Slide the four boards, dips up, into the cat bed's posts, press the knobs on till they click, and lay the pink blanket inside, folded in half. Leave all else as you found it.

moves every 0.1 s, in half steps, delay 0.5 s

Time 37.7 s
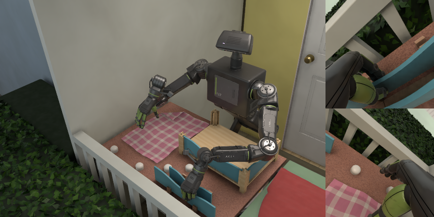C535 R465766595501600500428501431096t515488623i521606624m504606625r487607622l472604602e478773663 L511807501500600499571500571006t515466625i525445626m506445626r490460564l479461559e605764528

Ll501500498
Lr500499497l500500498
Ll500500498
hold
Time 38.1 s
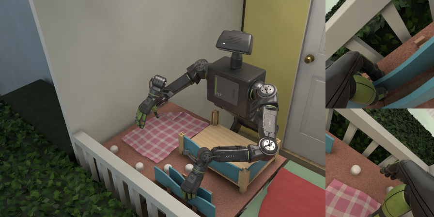C535 R465766595501600500428501431096t515488623i521606624m504606625r487607622l472604602e478773663 L511807501500600499571500571004t515465624i524447626m506446625r490459562l479461557e605764528

L504496502r500499498l500499498
L504480502
L502452502e497474492
L500424502r499499499l500499498
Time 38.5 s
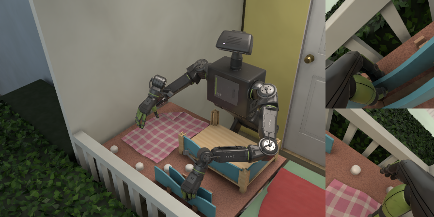C535 R465766595501600500428501431096t515488623i521606624m504606625r487607622l472604602e478773663 L511807501500600500570500571003t515465624i524447626m506446625r490459559l479460555e605764528

L502410502t502484495m500505498
L502410502t502482494
L500410502
L500410502m499506497
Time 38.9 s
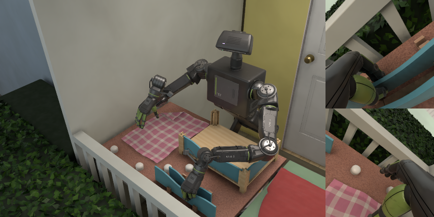C535 R465766595501600500428501431096t515488623i521606624m504606625r487607622l472604602e478773663 L512805501500600500571499571004t515465625i524447626m506446625r490458556l478459552e605762528

L500410502
L500412502e486456497
L500424502e486456497
L502444502
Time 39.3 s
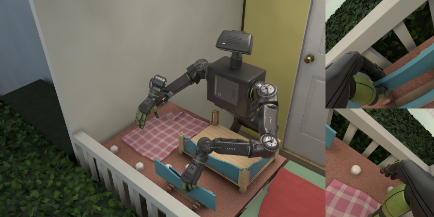C535 R465766595501600500428501431096t515488623i521606624m504606625r487607622l472604602e478773663 L512790501500600500571500571004t515465625i524447626m506446625r490457556l478458551e604756526

L502466502
hold
hold
hold
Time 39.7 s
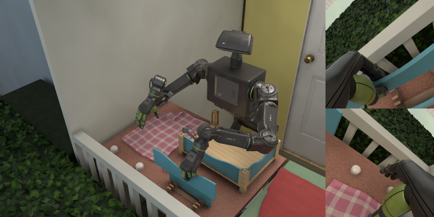C535 R465766595501600500428501431096t515488623i521606624m504606625r487607622l472604602e478773663 L511769501500600500571500571004t515465625i524447626m506446625r490457556l478458551e601745525

hold
B499500500
B493501500
B483502500
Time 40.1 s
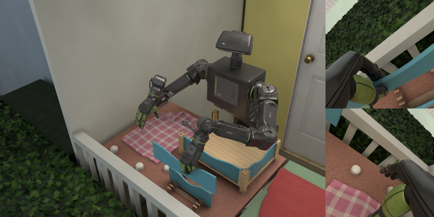C535 R465766595501600500428501431096t515488623i521606624m504606625r487607622l472604602e478773663 L511763501501600500571500571004t515465625i524447626m506446625r490457556l478458551e600743525

B472503500
L510490505500500502500 B461504501
B452506501
B444507501
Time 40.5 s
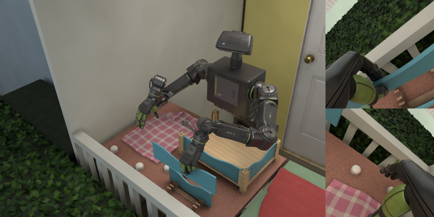C535 R465766595501600501428501431096t515488623i521606624m504606625r487607622l472604602e479774663 L512764501501600500571499571004t515465625i524447626m506446625r490457556l478458551e601743525

L502498502 B439507501
B435507501
B433508501
B434508501
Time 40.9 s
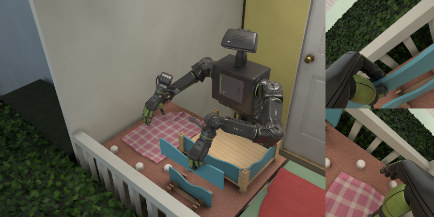C535 R478766605501600500428501431096t515488623i521606624m504606625r487607622l472604602e491774673 L525763511501600500571499571004t515465625i524447626m506446625r490457556l478458551e614743535

B436507501
L500498500 B441507501
B448506501
B457505501
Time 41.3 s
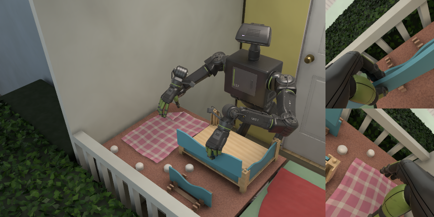C535 R501766622501600500428501431096t515488623i521606624m504606625r487607622l472604602e513774689 L547763527500600500570500571004t515465625i524447626m506446625r490457556l478458551e636743552

B465504501
B475503500
B487501500
hold
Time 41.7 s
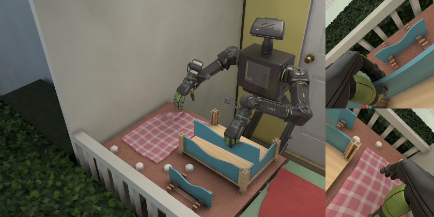C535 R522765637500600500428500430096t515488623i521606624m504606625r487607622l472604602e534774705 L569763543500600500570500571004t515465625i524447626m506446625r490457556l478458551e657743568

hold
hold
hold
hold
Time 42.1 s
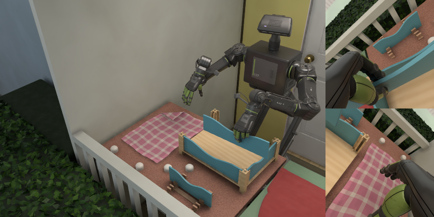C535 R531765644500600500428500430096t515488623i521606624m504606625r487607622l472604602e543774711 L578763550500600500570500571004t515465625i524447626m506446625r490457556l478458551e666743575

hold
hold
hold
hold
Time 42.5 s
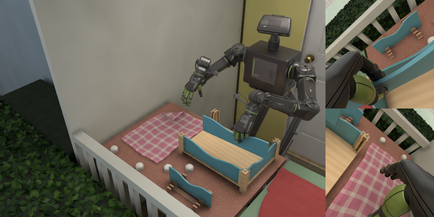C535 R530766643501600501428501430096t515488623i521606624m504606625r487607622l472604602e543774711 L577764549501600500570499571004t515465625i524447626m506446625r490457556l478458551e666743575

Li497512496m500505498
L507496510
L514496521
L521496538502500502500
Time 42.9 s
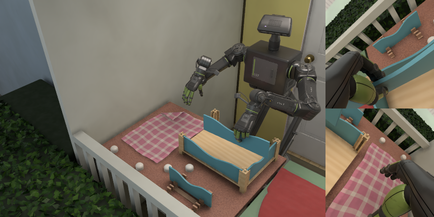C535 R530766643501600500428501430096t515488623i521606624m504606625r487607622l472604602e543774711 L578763550500600500570500571004t515465625i524447626m506446625r490457556l478458551e666743575

L531496558
L540496575502502502500
L545496585504504504500
L547496589
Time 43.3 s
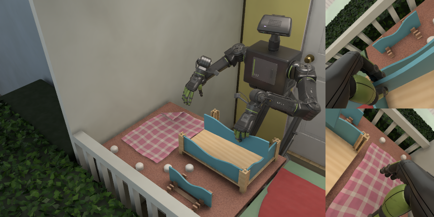C535 R530766643501600500428501430096t515488623i521606624m504606625r487607622l472604602e543774711 L579763552500600500570500571004t514465625i525448626m506446625r490457556l478458551e667743574

L547498589504502502500e530504496
L545496589504502502500
L547496589504502502500
L545498587504502502500
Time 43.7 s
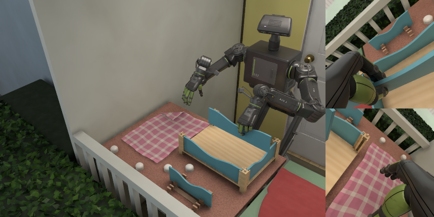C535 R530766643501600500428501430096t515488623i521606624m504606625r487607622l472604602e543774711 L586763566498600502571500570004t514465625i525448626m506446625r490457556l478458551e674746573

L542502579504502502500e508500499
L531510560e510488497
L517520533e512490497
L505520512e512500497
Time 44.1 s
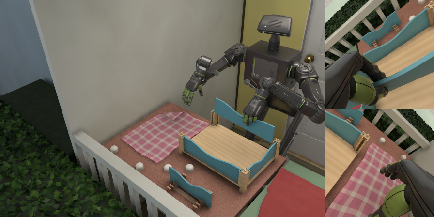C535 R530766643501600500428501430096t515488623i521606624m504606625r487607622l472604602e543774711 L596763585496600503572500569004t514465625i525448626m506446625r490457556l478458551e680747572

hold
hold
L502498502
hold
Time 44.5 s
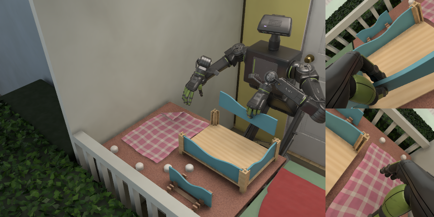C535 R530766644501600500428501430096t515488623i521606624m504606625r487607622l472604602e543774711 L603766598496600504572500569004t514465625i525448626m506446625r490457556l478458551e682746572

L500498500502498500500
L500498498506492498500
L500500496506488494500t504481494i496511495
L500500496506488494500e486490501
L500500498506490496500
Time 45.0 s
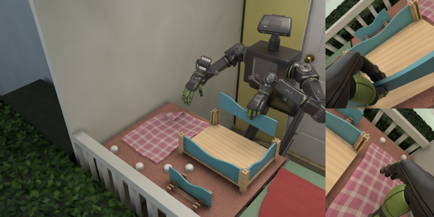C535 R530766643501600500428501430096t515488623i521606624m504606625r487607622l472604602e543774711 L603768598496600505572500569004t514465625i525448626m506446625r490457556l478458551e683746572

L500498500
hold
hold
L502502502500504506500
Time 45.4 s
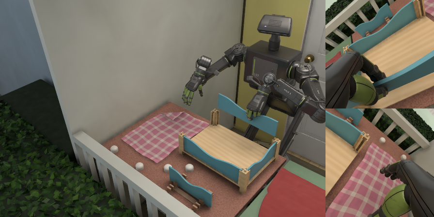C535 R530766643501600500428501430096t515488623i521606624m504606625r487607622l472604602e543774711 L603768597499600508567494574004t514465625i524448626m506446625r490457556l478458551e681746572

L500508504501508510500
L502512502
L502512502
L502514502
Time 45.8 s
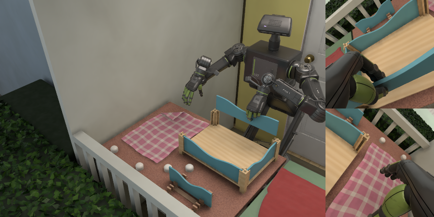C535 R530766643501600500428501430096t515488623i521606624m504606625r487607622l472604602e543774711 L603768597500600510566493575004t515465625i524447626m506446625r490457556l478458551e680745572

L502514502
L504512500
L504510498
L504508498498500500500
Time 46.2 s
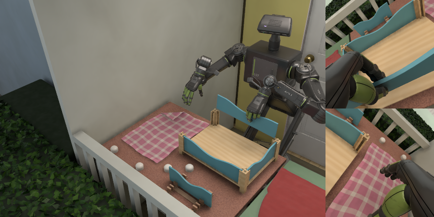C535 R531766643501600500428501430096t515488623i521606624m504606625r487607622l472604602e543774711 L602771597496599510568495573004t515465625i524447626m506446625r490457556l478458551e683748572

L502506500498500498500
L500508502498500496500
L500512504496500496500
L500514504
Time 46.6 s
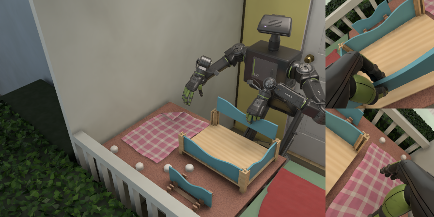C535 R530766643501600500428501430096t515488623i521606624m504606625r487607622l472604602e543774711 L603774596496599510568495573004t515465625i524447626m506446625r490457556l478458551e685749572

L502514502
L502508502
hold
hold
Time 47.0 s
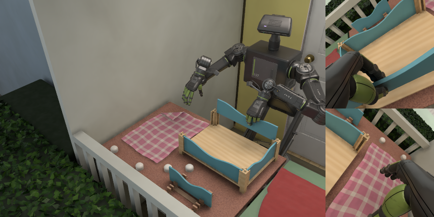C535 R530766644501600500428501430096t515488623i521606624m504606625r487607622l472604602e543774711 L603777596498600508568495573004t515465625i524447626m506446625r490457556l478458551e684750573

hold
L500508500502500500500
L500522500e506506502
L500536502502500500500e510510501
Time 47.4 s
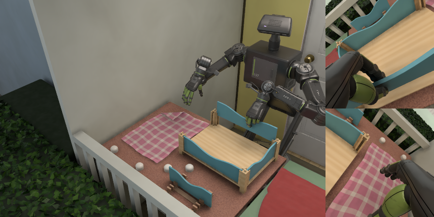C535 R530766643501600500428501430096t515488623i521606624m504606625r487607622l472604602e543774711 L603779597498600508568496573004t515465625i524447626m506446625r490457556l478458551e684751573

L500544502
L502548502
L502546502
L502540502
L500530502
